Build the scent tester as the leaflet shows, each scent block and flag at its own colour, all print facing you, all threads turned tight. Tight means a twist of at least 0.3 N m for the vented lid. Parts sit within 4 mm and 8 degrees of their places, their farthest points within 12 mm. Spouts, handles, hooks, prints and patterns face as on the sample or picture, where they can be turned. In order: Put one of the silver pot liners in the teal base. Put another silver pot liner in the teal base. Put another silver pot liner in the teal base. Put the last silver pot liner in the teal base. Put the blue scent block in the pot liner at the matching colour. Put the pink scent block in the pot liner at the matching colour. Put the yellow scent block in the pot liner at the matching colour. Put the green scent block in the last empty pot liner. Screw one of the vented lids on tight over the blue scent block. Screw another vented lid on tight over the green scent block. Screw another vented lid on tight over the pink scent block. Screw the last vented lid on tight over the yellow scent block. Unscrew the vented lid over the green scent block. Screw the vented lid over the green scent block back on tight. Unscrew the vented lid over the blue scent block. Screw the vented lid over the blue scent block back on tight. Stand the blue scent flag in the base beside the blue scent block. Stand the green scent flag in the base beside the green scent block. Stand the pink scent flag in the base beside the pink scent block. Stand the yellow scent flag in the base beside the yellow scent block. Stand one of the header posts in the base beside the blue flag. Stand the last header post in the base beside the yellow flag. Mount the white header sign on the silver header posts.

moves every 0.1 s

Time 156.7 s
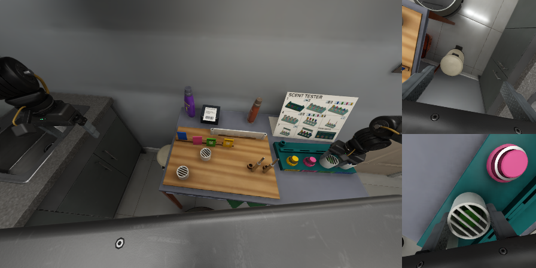C555 R667664322500600500429500570057e654563272 L395596315500600500400500497110e357512271

hold
R500506500500506500500
R500506500501512500500e501499502
R500506500501510501500
hold
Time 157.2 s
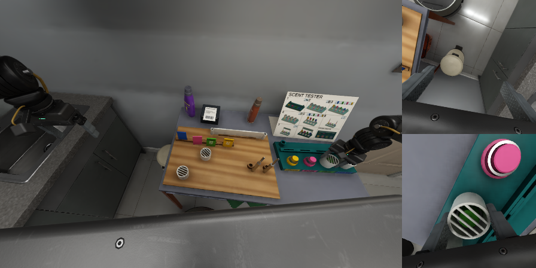C555 R667664322500600500438500578057e654561272 L395596315500600500400500497110e357512271

hold
hold
R500506500501509500500
R500506500501516500500
R500506500500513501500
